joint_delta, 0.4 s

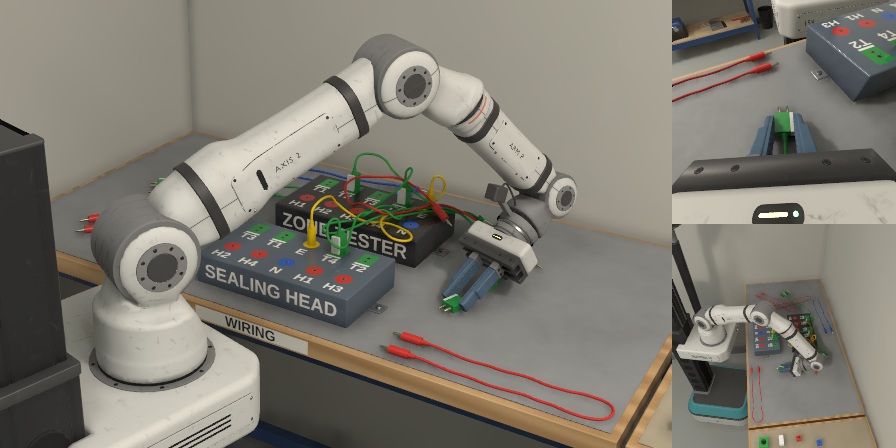R joints 16 59 75 -9 102 -8, 502 -165 15, -83 8 -55, 10 99 0, 24. Torso joints 481. Base. Camera -632 -1001 805, 65 63 -43, 70 -71 2

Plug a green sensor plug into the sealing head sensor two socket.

R499473511499508492476 B500500500
